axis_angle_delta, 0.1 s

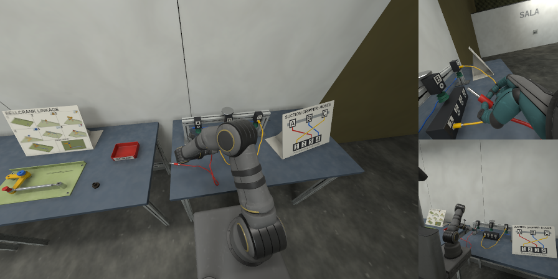R 492 48 185, 77 -32 -56, -39 -92 0, 3, tips 15 27 91, 15 48 92, 6 38 53. Base. Head -9 49. Camera 17 148 783, 65 -10 -75, -15 -99 0

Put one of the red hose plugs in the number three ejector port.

position: 1.5 -3.1 -4.8; rotation: 0.33 0.86 0.40 10.0; gripper: 0.0; thumb: 0.2 1.3 -0.6; index: 0.3 -1.2 -0.8; middle: 0.0 0.0 -0.1
base: 0.0 0.0 0.0
